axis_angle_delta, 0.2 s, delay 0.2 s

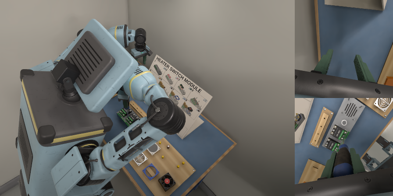R 335 4 212, 1 1 -100, -64 -77 -1, 29. L 600 317 126, 1 0 -100, -100 0 -1, 51. Base. Camera 79 -553 973, 36 53 -76, 85 -53 4

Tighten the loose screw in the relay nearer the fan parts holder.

right position: -0.1 -0.3 0.0; rotation: -0.01 -0.01 1.00 54.9; gripper: 0.0
left position: 0.0 0.0 0.0
base: 0.0 0.0 0.0
